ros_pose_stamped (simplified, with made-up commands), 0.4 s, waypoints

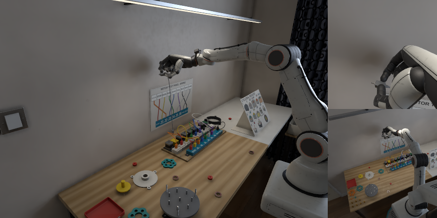R 855 -64 498, 42 61 -67, 90 -16 42, 2, tips 25 50 155, 26 81 157, 9 64 89, -15 61 79, -31 59 72. Base. Camera 127 871 717, 57 -75 -35, -79 -61 1
pose: {position: {x: 0.8546, y: -0.0637, z: 0.4977}, orientation: {x: -0.648, y: -0.645, z: -0.397, w: 0.074}}
gripper: {position: 0.0016}
thumb: {thumb_x: 0.0247, thumb_y: 0.0496, thumb_z: 0.1549}
index: {index_x: 0.0256, index_y: 0.0807, index_z: 0.1573}
middle: {middle_x: 0.0092, middle_y: 0.0643, middle_z: 0.0885}
ring: {ring_x: -0.0147, ring_y: 0.0612, ring_z: 0.0793}
little: {little_x: -0.0312, little_y: 0.0594, little_z: 0.0721}
base: {forward: 0.0000, left: 0.0000, turn_left: 0.000}

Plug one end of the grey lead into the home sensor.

pose: {position: {x: 0.8564, y: -0.0633, z: 0.5980}, orientation: {x: -0.623, y: -0.646, z: -0.439, w: 0.040}}
gripper: {position: 0.0000}
thumb: {thumb_x: 0.0256, thumb_y: 0.0576, thumb_z: 0.1509}
index: {index_x: 0.0266, index_y: 0.0738, index_z: 0.1533}
middle: {middle_x: 0.0092, middle_y: 0.0642, middle_z: 0.0882}
ring: {ring_x: -0.0151, ring_y: 0.0617, ring_z: 0.0787}
little: {little_x: -0.0306, little_y: 0.0591, little_z: 0.0716}
base: {forward: -0.0001, left: 0.0001, turn_left: 0.000}
